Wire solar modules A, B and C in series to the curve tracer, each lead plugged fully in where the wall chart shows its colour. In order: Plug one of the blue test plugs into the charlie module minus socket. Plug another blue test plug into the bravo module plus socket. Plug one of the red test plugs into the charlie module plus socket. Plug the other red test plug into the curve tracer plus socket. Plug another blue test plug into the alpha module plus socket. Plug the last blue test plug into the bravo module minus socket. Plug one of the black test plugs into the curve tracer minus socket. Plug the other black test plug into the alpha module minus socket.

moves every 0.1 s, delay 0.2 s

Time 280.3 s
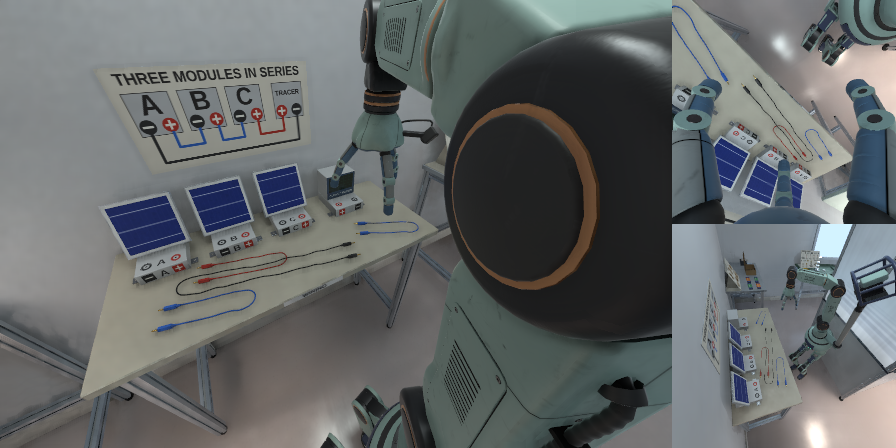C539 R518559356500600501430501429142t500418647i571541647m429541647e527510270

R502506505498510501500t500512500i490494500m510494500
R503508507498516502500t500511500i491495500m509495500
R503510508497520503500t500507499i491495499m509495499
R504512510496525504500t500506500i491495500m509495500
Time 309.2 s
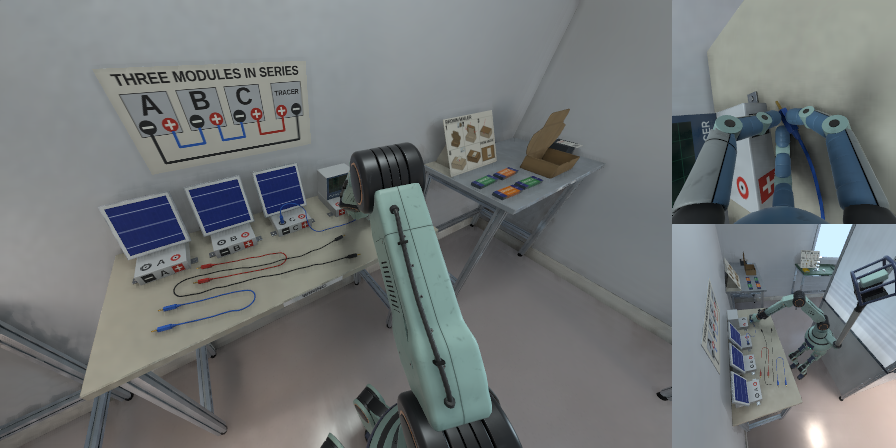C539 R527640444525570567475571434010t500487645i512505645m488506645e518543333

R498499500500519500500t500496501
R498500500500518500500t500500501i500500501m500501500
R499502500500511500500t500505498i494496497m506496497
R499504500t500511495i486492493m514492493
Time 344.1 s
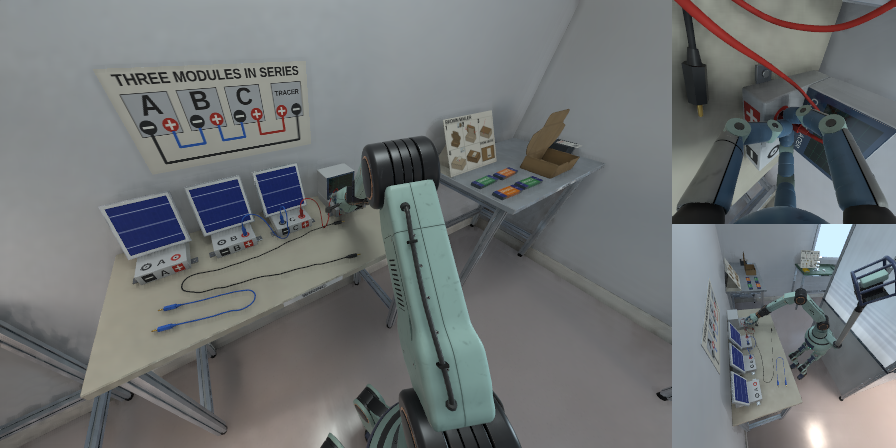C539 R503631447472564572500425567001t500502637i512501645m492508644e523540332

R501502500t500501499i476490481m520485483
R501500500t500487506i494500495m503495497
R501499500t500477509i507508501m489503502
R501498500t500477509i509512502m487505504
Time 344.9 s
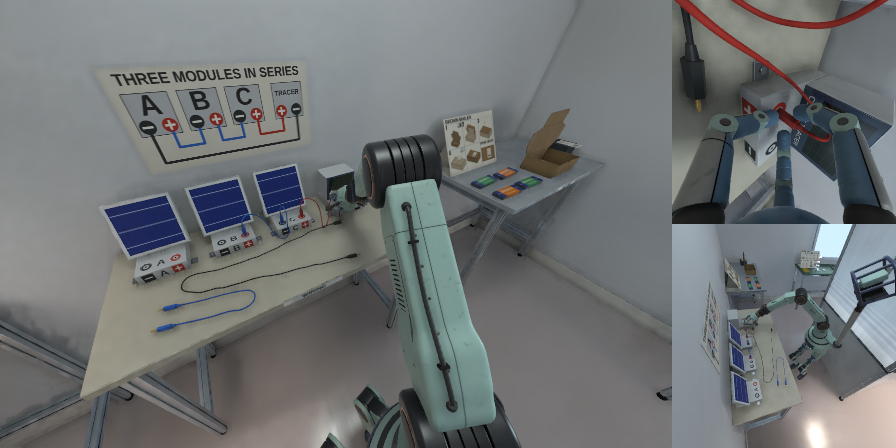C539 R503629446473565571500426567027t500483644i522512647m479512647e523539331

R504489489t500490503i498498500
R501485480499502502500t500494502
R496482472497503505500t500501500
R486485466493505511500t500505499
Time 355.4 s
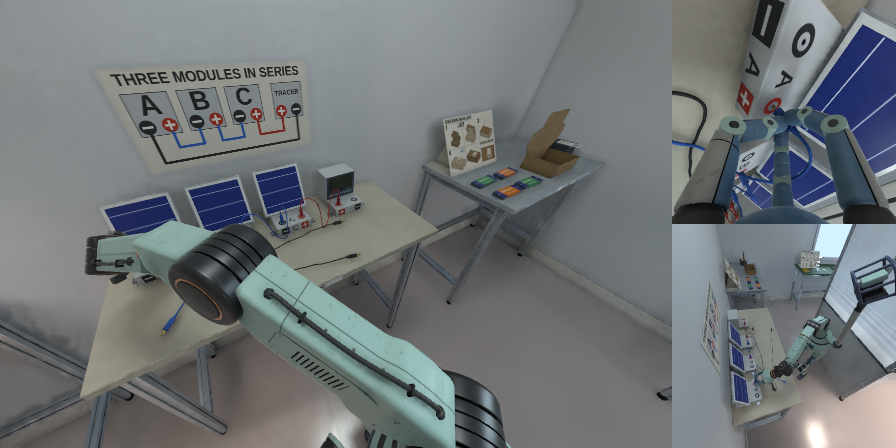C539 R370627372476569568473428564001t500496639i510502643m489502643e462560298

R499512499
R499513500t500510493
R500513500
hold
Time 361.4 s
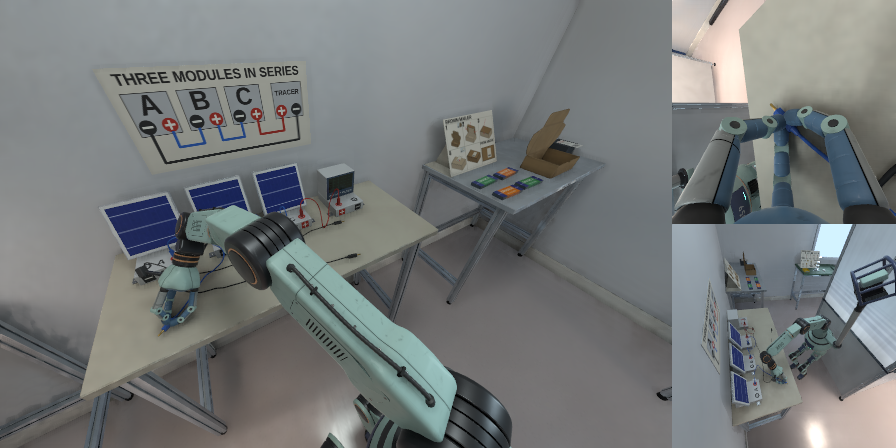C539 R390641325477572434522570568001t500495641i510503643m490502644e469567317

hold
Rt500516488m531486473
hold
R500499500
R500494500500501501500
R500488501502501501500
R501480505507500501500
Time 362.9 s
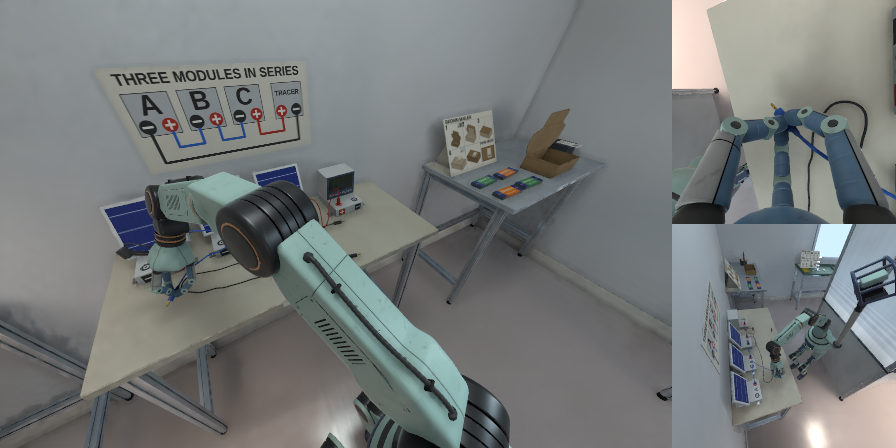C539 R393625340477595479517525595001t500496640i510503643m490502644e478544306

R508491535528494499500
R507492536527492499500
R508493537526490499500
R509494539526489499500
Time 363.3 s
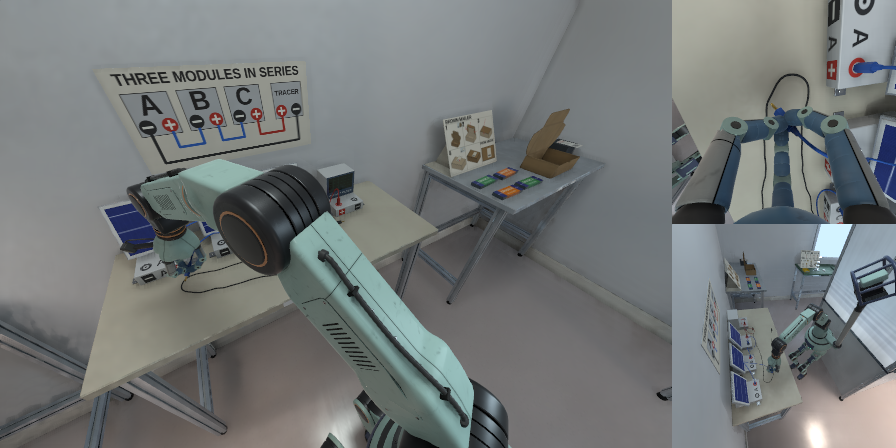C539 R396620356478596517508485599001t500496640i510503643m490502644e482538301

R509495540526488498500
R508496540525486498500
R507499538523485498500
R505502532519485497500
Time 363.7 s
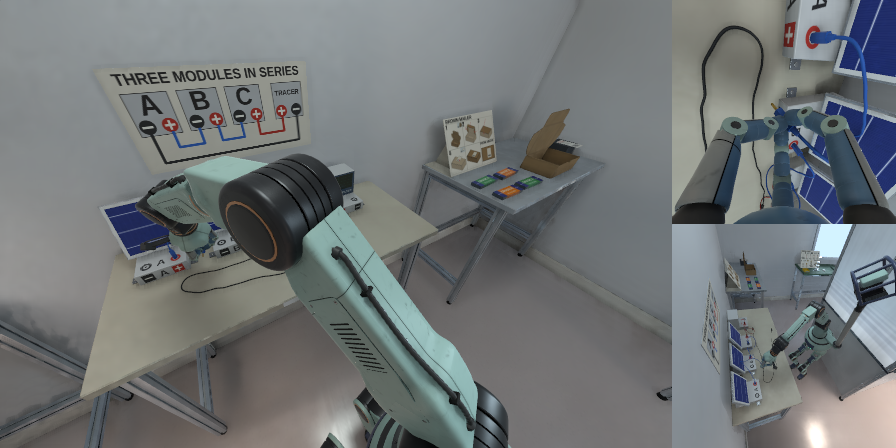C539 R399617374474584547491449586001t500496640i510503643m490502644e486535301

R503506526515486497500
R501509519509491498500
R500511513
R499508507501499499500
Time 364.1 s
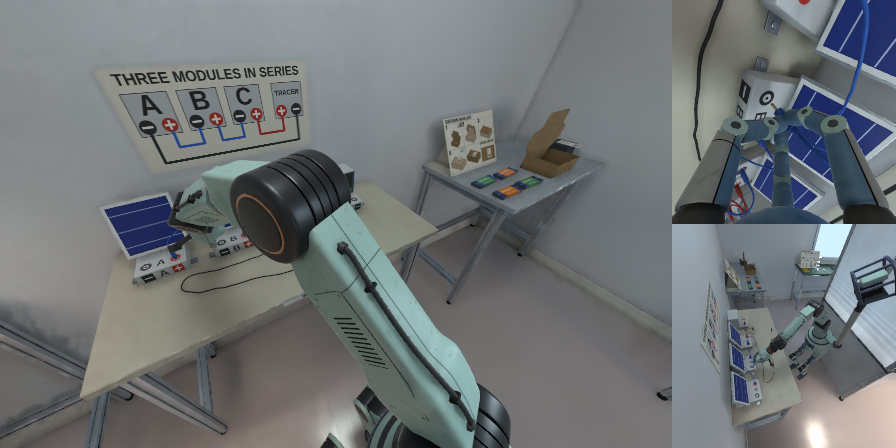C539 R401618387465572560472431566001t500497640i510503643m490502644e486536304

hold
hold
hold
R501504498502499499500
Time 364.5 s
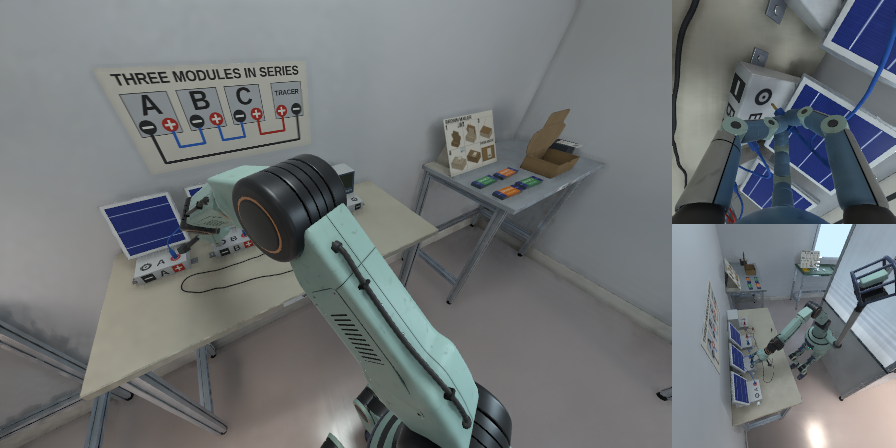C539 R401620390465571561470430565001t500497640i510503643m490502644e485537305

R501508497503497497500
R500509498503496497500
R499508499502497498500
R500506500
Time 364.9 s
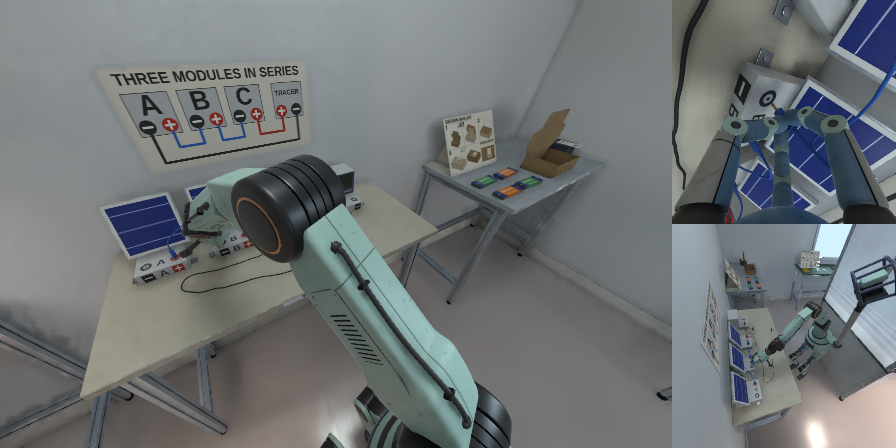C539 R401623389465570562465429561001t500497640i510503643m490502644e485538305

R500504502
hold
R500502501
R500502500
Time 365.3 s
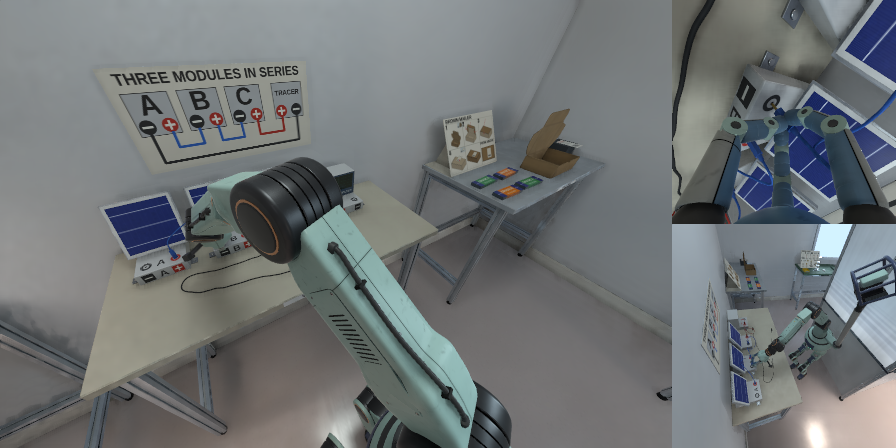C539 R401625389465570562464429560001t500497640i510503643m490502644e484539306

R500502499
hold
hold
R501504500499500499500
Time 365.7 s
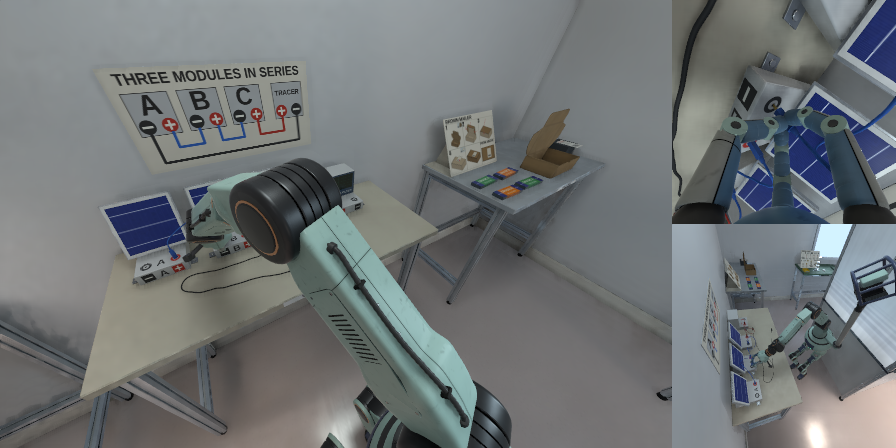C539 R401625389465570562464429560001t500497640i510503643m490502644e484539306

R501508500
R501511500
R501512500
R500511499
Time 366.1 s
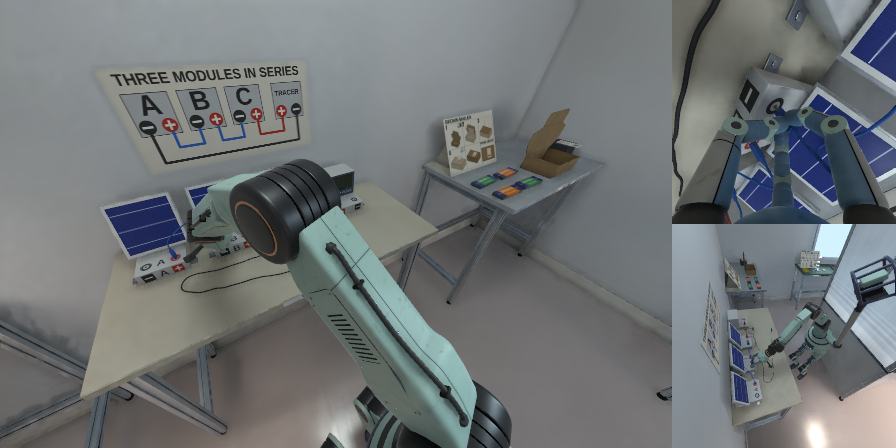C539 R401627389465570562464429560000t500497639i510503643m490502644e484540306

R500513499
R500513499t500513491i470484474
R501513499498500499500t500511492i470484474
hold
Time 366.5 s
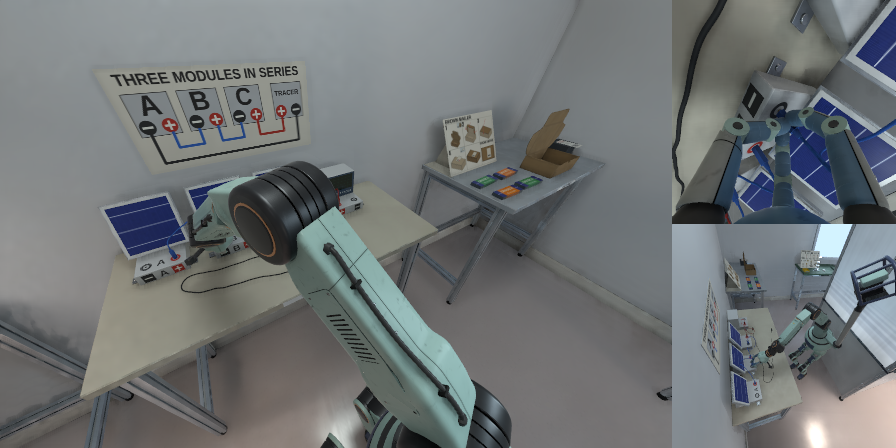C539 R401629389465570562464428560000t500500638i510505644m490504644e483540307

R501508500
hold
hold
R501505500t500507494i473485477m528486476
R501502500t500496502i486493490m515493490
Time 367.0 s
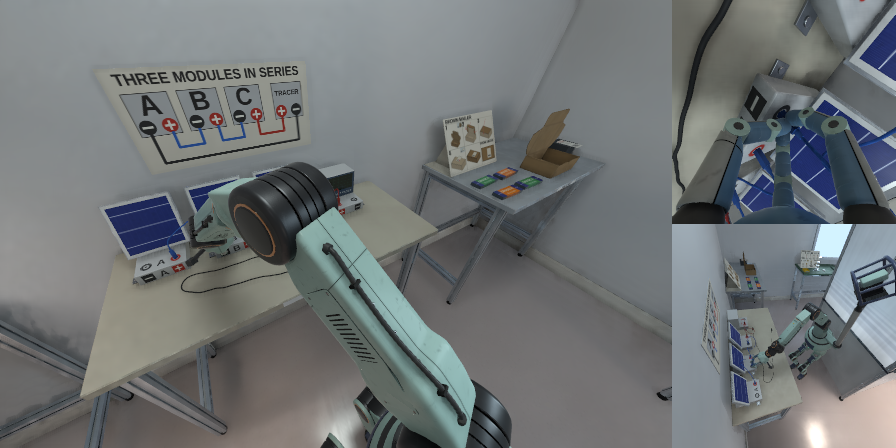C539 R401630389465570562464429561000t500501638i510505644m490504644e483540307

R501500499t500482507i503503500m497504500
R501499499t500478509i509507503m490508503
R501498499i511509503m489510503
R501496500t500490503i509507503
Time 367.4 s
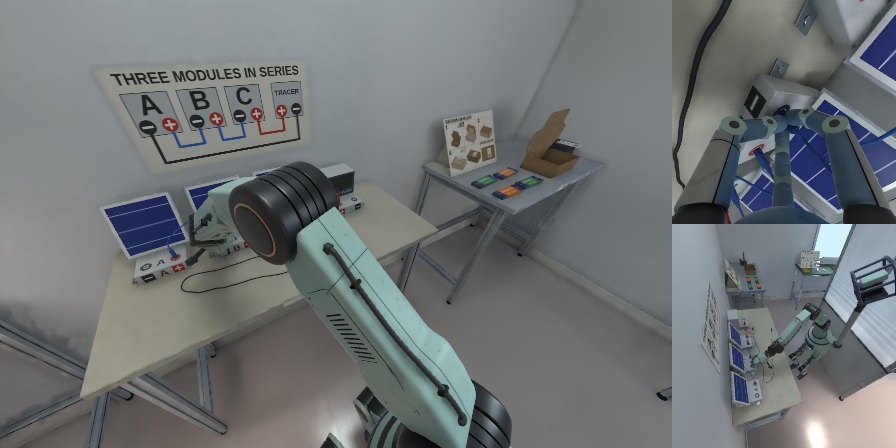C539 R401630389465571561464430561012t500487644i513506644m487506644e483540307

R501496498t500491502i504503501m497502501
R502494496t500492502i500500501
R503491494t500493502i499499500
R505487492t500495501i501500500m499500500
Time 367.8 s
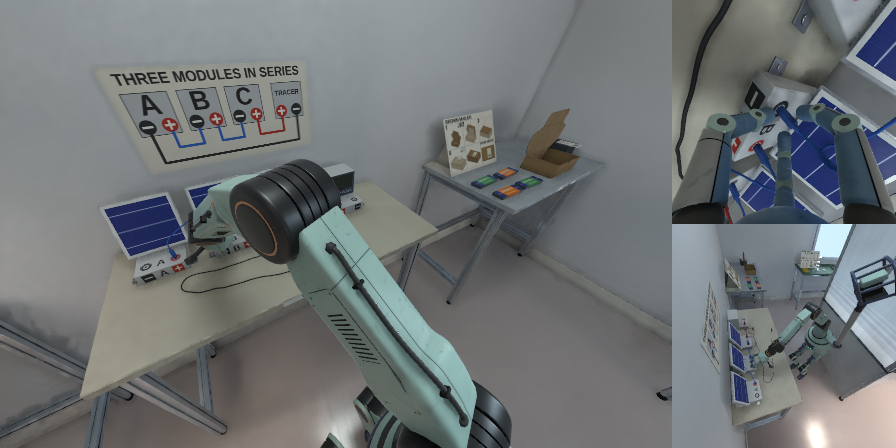C539 R402627388465571561464430561031t500477646i521512647m479512647e484539306

R511484488501498498500t500500499
R518481487503495495500
R523485492505492489500t500502500
R525490499507489483500t500501500
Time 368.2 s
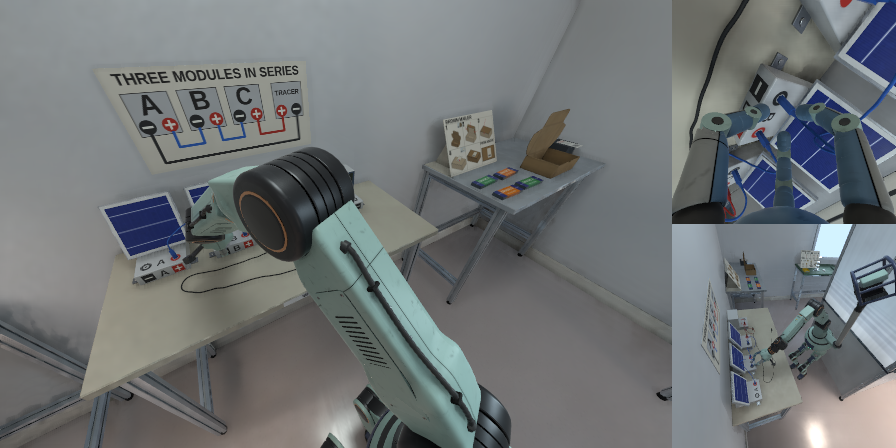C539 R407620383465571561459430558034t500474646i522512647m479512647e490532301

R528494505507487479500
R532497509507486477500
R534498512507486477500
R536501514507487476500
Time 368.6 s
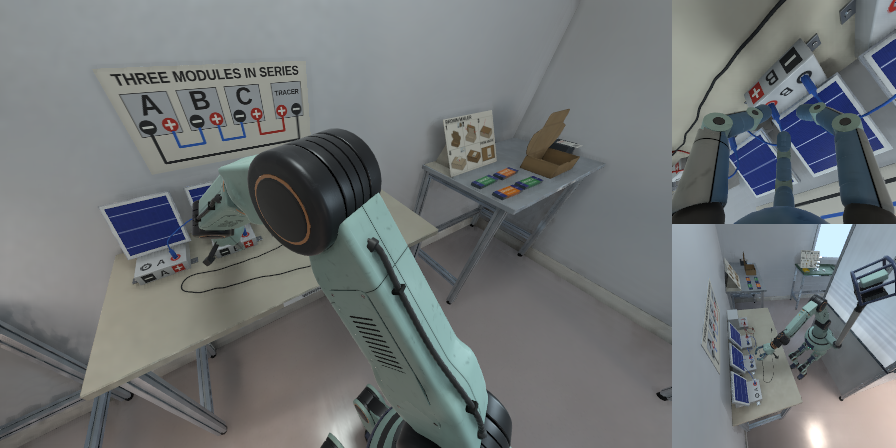C539 R419617385475573563430441540034t500475646i522512647m479512647e495528299

R536501516506487475500
R536502517504487475500
R538503518503487474500
R538504518502488474500
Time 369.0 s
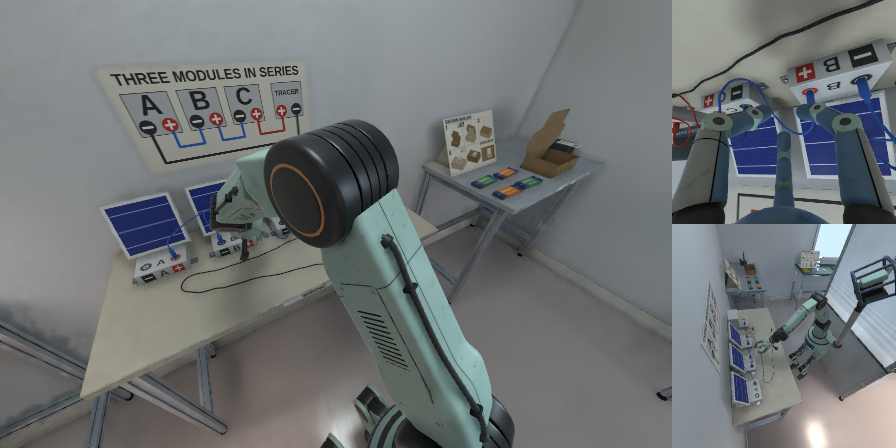C539 R436618391489574566407469519034t500475646i522512647m479512647e498526300

R538505519501488474500
R538505520500488474500
R539505520498488475500
R539505521497488475500
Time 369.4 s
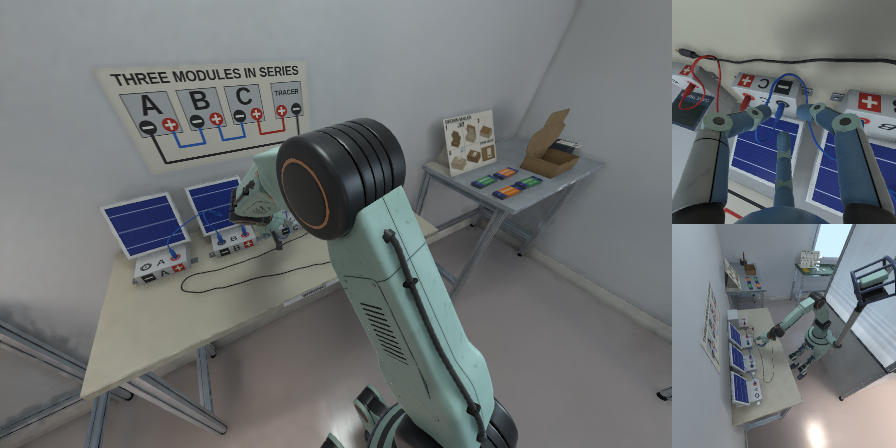C539 R453620400505574567400507500034t500475646i522512647m479512647e500527304

R538506521496488474500
R538507520494488474500
R536506520493487475500
R536507519492487476500
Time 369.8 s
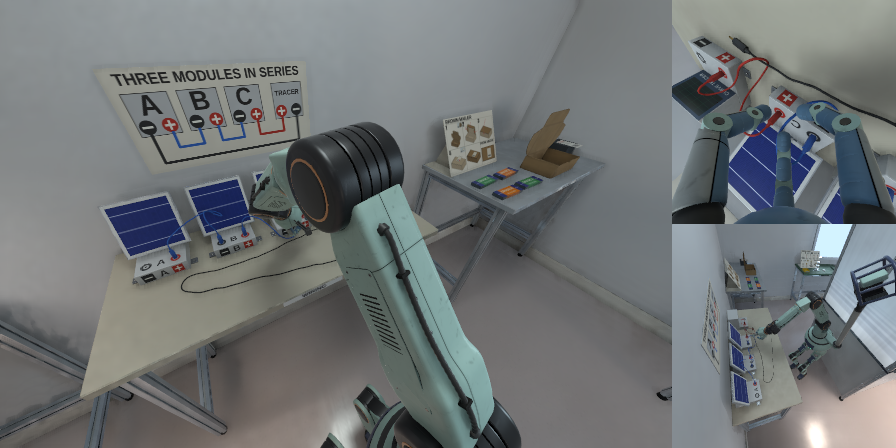C539 R471622409522574564412543480034t500475646i522512647m478513647e501530309

R535507519491488476500m501499499
R532508518491488477500
R526508515491489480500
R521508512491491483500
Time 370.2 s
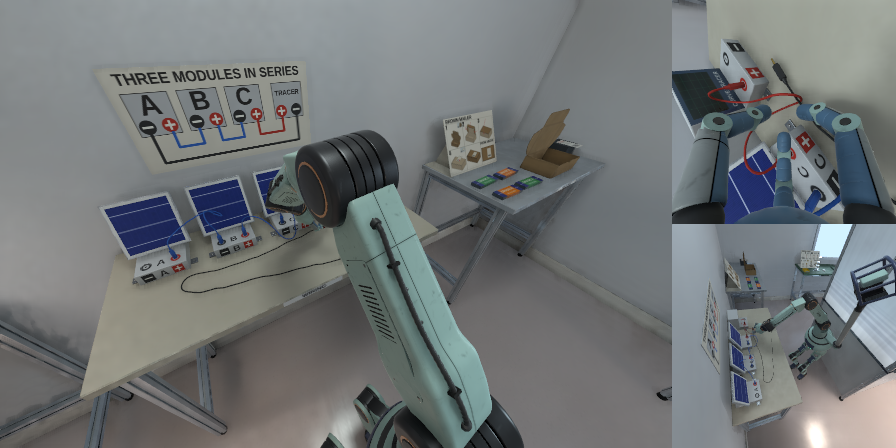C539 R487625417536572560438566457034t500475646i522512647m478513647e501534316

R516509511494494489500
R511510509497498494500
R507507505
R502502502500500499500
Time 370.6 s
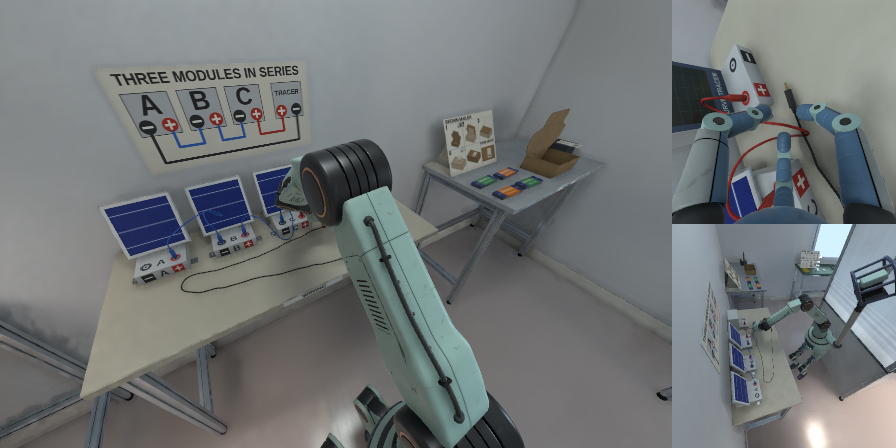C539 R494629422544570556455571446034t500475646i522512647m478513646e501539322

hold
hold
hold
R501494502500501500500t500501500i498499499m501499500
R504489504500503500500i499500500m501500500
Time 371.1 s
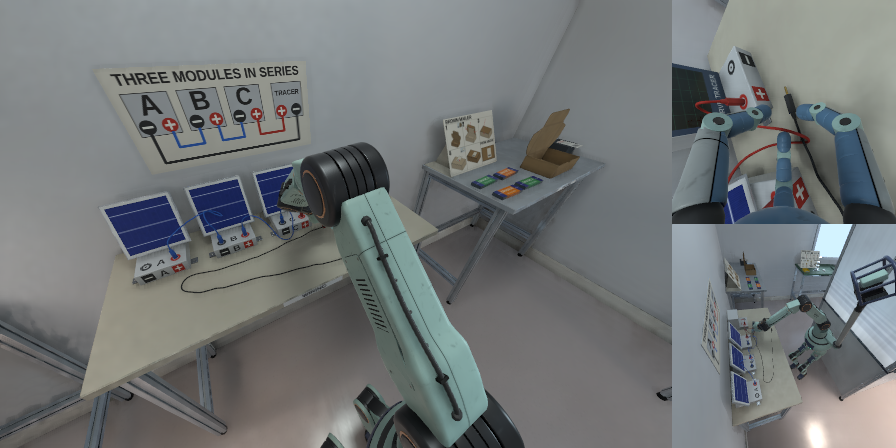C539 R495630422544570556456571445034t500475646i522512647m478513646e501539322

R508488509500506500500
R510490513500508500500
R512496514500508500500
R512503513500508500500
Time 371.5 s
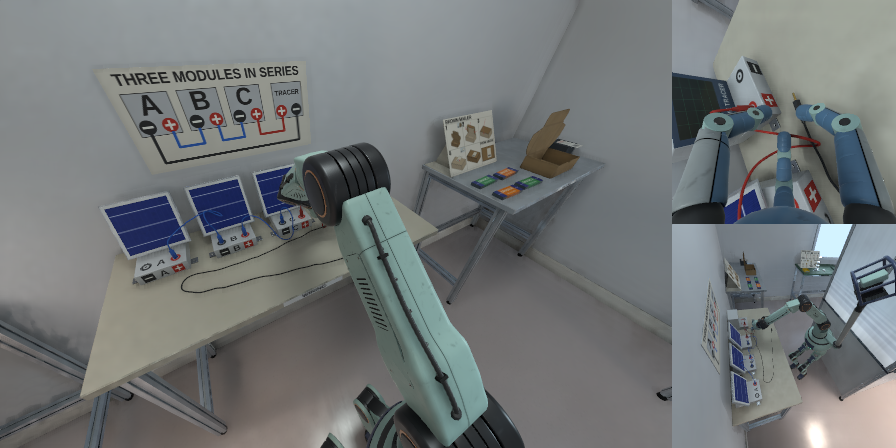C539 R498625426549570552452571449032t500476646i521512647m479512646e502541324

R509512509500507500500
R505518504500504500500
R501519501
R499517499
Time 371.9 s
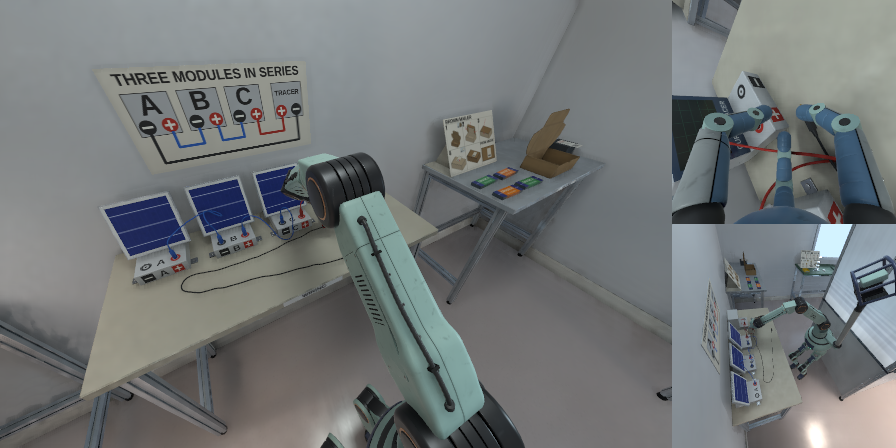C539 R502629430553570547447571454032t500476646i521512647m479512646e501547329

R498511499
R498506499
R498503499
hold
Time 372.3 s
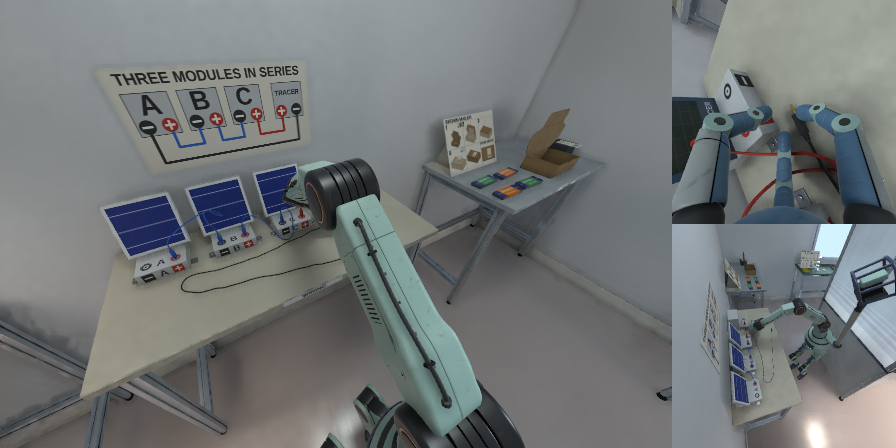C539 R502635429553570547447571454032t500476646i521512647m479512646e500549331

hold
hold
R499504500500502500500
R498508499500504500500
R497508499500504500500
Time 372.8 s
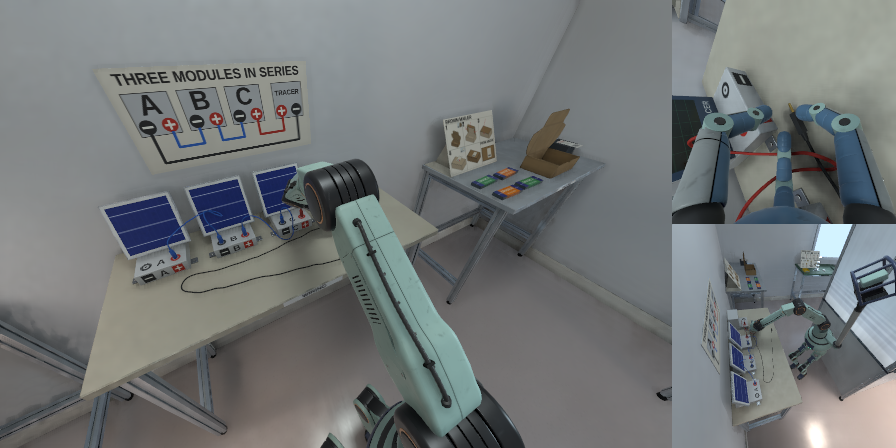C539 R501635429553570547447571454032t500476646i521512647m479512646e500550331

R497507499500503500500t500501500i499499499m500499500
R499506499t500506498i491495496m508495497
R500504500t500504500i495497500m504498500
R500504500t500504501m503499501
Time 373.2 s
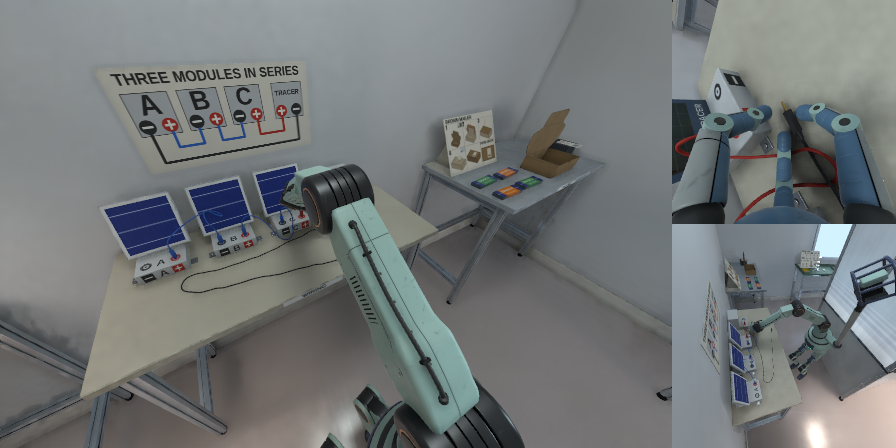C539 R500639429556570544444571457031t500476646i520512646m479512646e498553333

R500504500t500502499i498498499m503499499
R500503500t500514494i484491491m517491491
Rt500524487i472485480m529484480
Rt500526484i469483474m532483474
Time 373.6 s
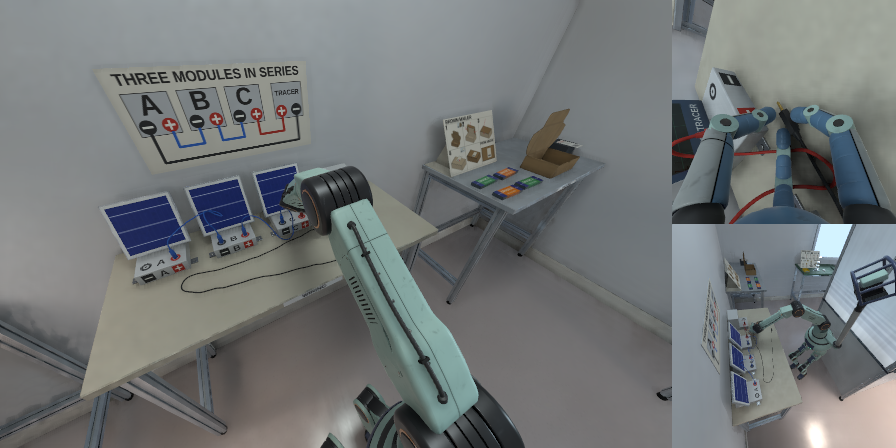C539 R500640429556570544444571457018t500482645i515507645m485508645e498554333

Rt500517489i471487477m529488477
Rt500511494i476490484m524490484
hold
Rt500514491i470486476m529487476
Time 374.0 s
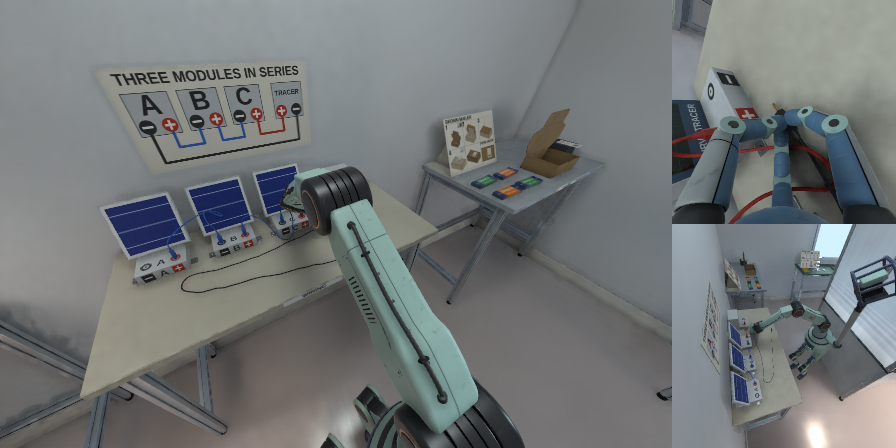C539 R500640429556570544444571457001t500496640i511503643m490502643e498554333

Rt500516489i469486474m531486474
hold
Rt500517489i468485473
Rm532486473
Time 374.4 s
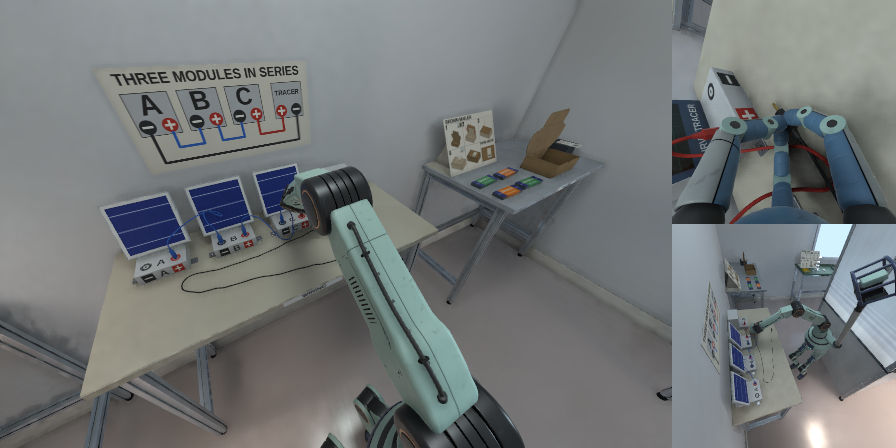C539 R500640429556570544444571457001t500496640i510502644m490502643e498554333

hold
R500500500
R500494500501500500500
R502487500502501502500
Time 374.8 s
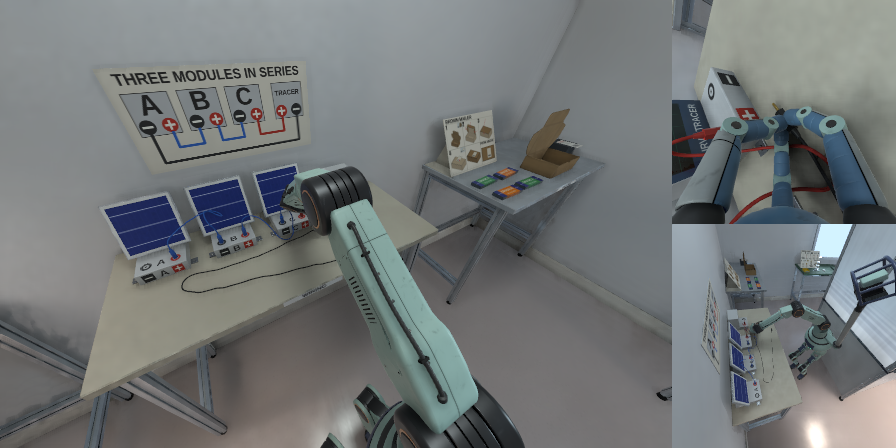C539 R500640429556570544444571457000t500496641i510502644m490502644e498554333

R505479499502505506500
R509474499501509512500
R513475501500513518500t500517488i467485471m533485472
R516478503500516522500
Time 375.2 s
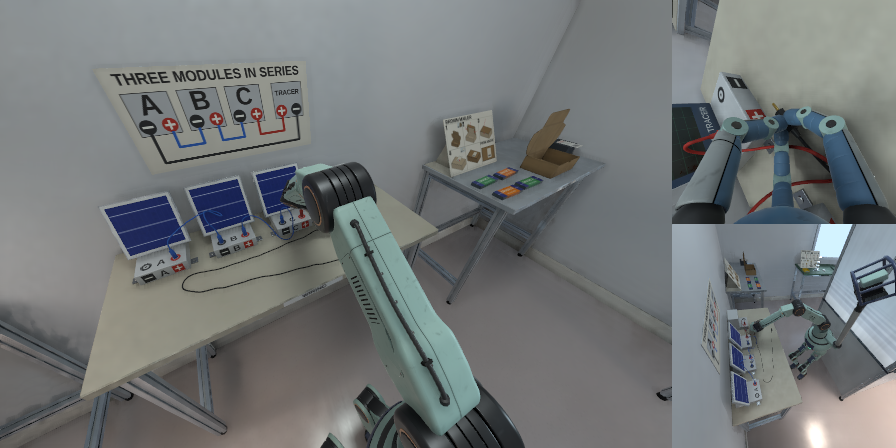C539 R502634428553573543438568462000t500496641i510502644m490502644e502548330

R517482505500517523500
R517485507500518524500
R517488510500517525500
R518489512500517525500
